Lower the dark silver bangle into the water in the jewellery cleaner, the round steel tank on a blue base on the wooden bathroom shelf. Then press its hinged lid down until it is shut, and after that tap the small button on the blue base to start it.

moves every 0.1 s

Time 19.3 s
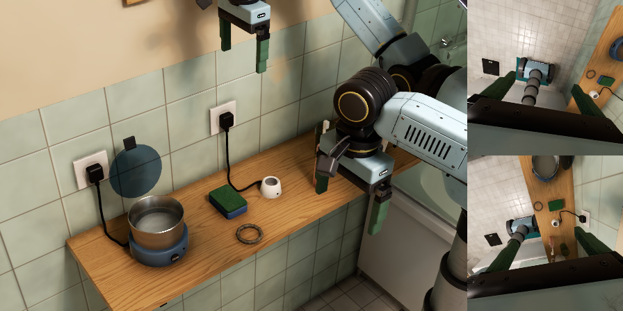C537 R504639513501600499441501581110e550608566 L545660422500600500441501581110e607619381

hold
R500502500 L500502500
R500507500e500507500 L500507500e500507500
R500514500e500515500 L500515500e500515500
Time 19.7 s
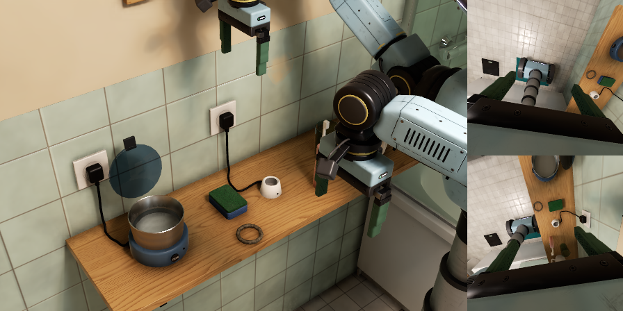C537 R505641513500600499441501581110e550609566 L545663422500600500441501581110e607620381

R500521500e500521500 L500521500e500521500
R500526500e500524501 L500526500e500523499
R500527500e499525502 L500527500e500524499
R500523500e499523501 L500523500e500523499
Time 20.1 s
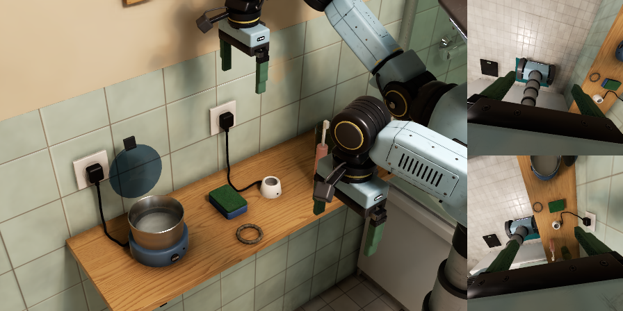C537 R505651512500600499441501581110e550619567 L545672422501600499441501581110e607630381

R500521500e500520500 L500520500e500521500
R500520500e501520500 L500520500e500520500
R500519500e500520499 L500519500e500520501
R500521500e500521500 L500521500e500521500
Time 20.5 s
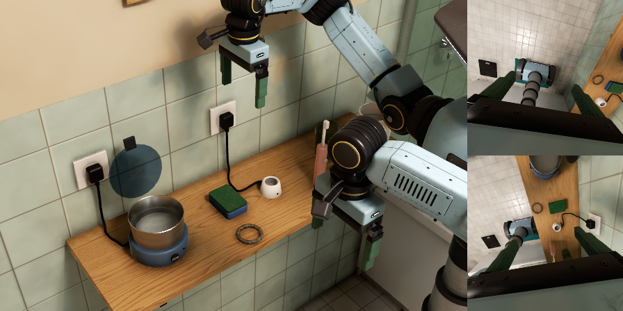C537 R505661512500600499441501581110e550628567 L545682422500600500441501581110e607639381

R500521500e500521500 L500521500e500521500
R500521500e500521500 L500521500e500521500
R500519500e500520499 L500519500e500520501
R500514500e501518498 L500514500e500518502
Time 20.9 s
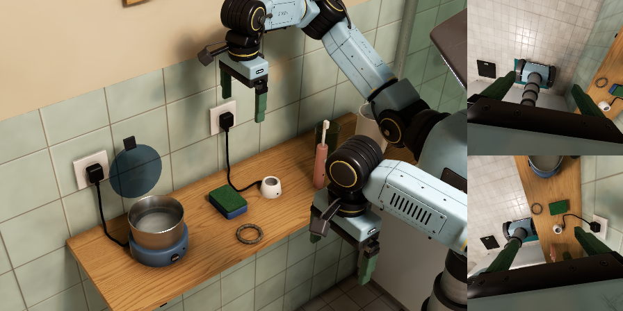C537 R505669512501600499441501581110e550637567 L545690422501600500441501581110e607648381

R500507500e501510498 L500507500e500511502
hold
hold
hold
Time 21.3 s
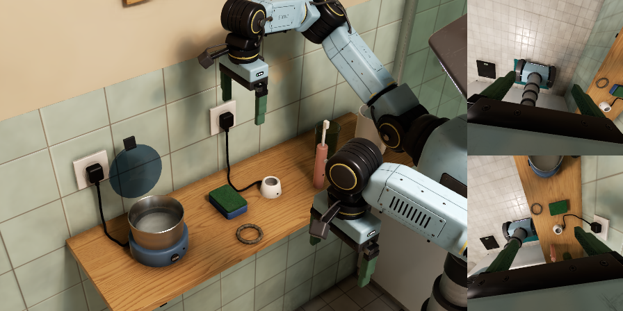C537 R505670512500600499441501581110e550639566 L545691422500600500441501581110e607651381

hold
R501516497500501500490
R502532493500502501476
R503544491500502501500
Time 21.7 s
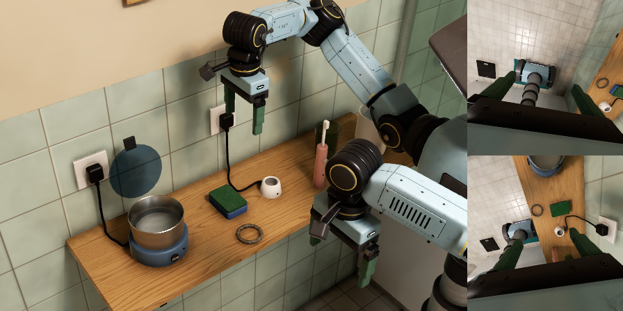C537 R505677511500600499442501582092e549642567 L545692422500600500441501581110e607651381

R504550488499503501480
R505553486499503501500
R506553485499503502485
R507553484499503502500
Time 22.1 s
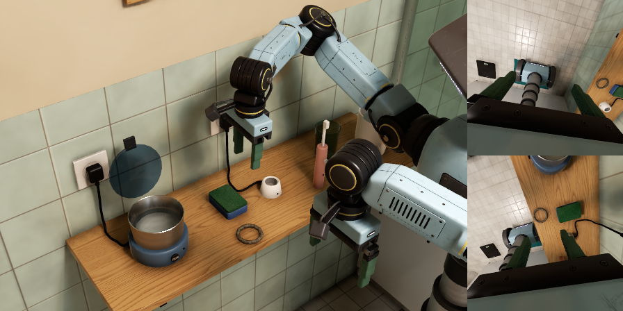C537 R507699505498600498446500584059e546649570 L545692422501600500441501581110e607651381

R508552484499503501483
R508552484499503501500
R508552484499503502488
R508552485499503502500
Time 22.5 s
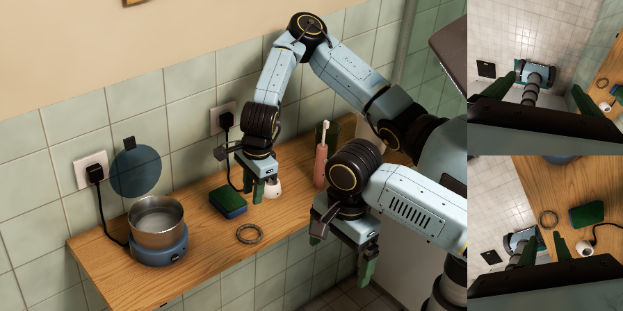C537 R511724498496600498450500587032e541652567 L545692422500600500441501581110e607651381

R507549487499504502500
R505540491499503502500
R503529495499502501500
R502516498
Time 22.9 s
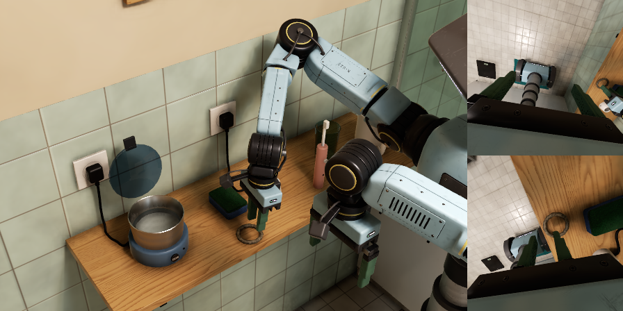C537 R513740494494600497454500589032e535654561 L545692422500600500441501581110e607651381

R500505499
hold
hold
R500511500
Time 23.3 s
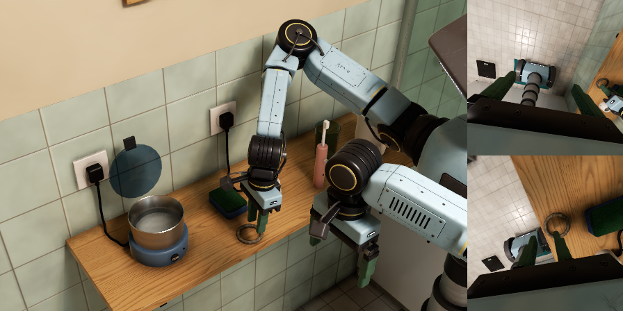C537 R513741494494600497454500589032e535654560 L545692422500600500441501581110e607651381

R500522500
R500526500500501500500
R500523499
R501519500
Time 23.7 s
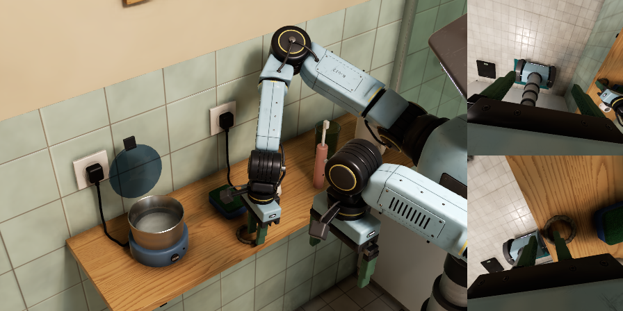C537 R513751494494600497455500589032e532656557 L545692422500600500441501581110e607651381

R501514500
R500508500
hold
hold
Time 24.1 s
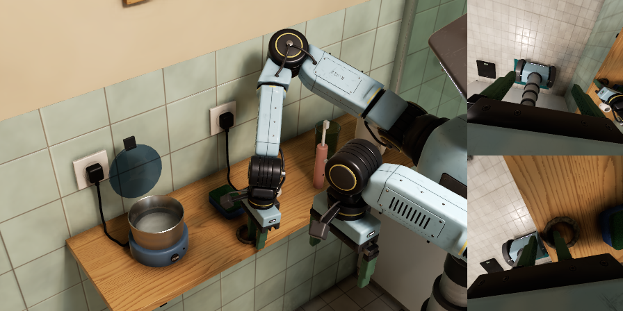C537 R513754494494600497455500589032e530658555 L545692422500600500441501581110e607651381

R501500500500500500468
hold
R500500500
hold
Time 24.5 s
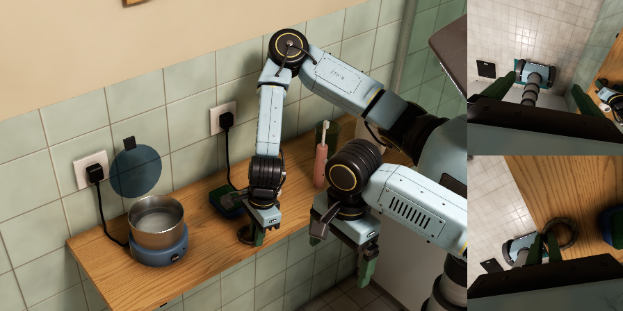C537 R513754494494600497455500589012e530657555 L545692422500600500441501581110e607651381

hold
hold
R500486500
R499470500
R494458499500501500500
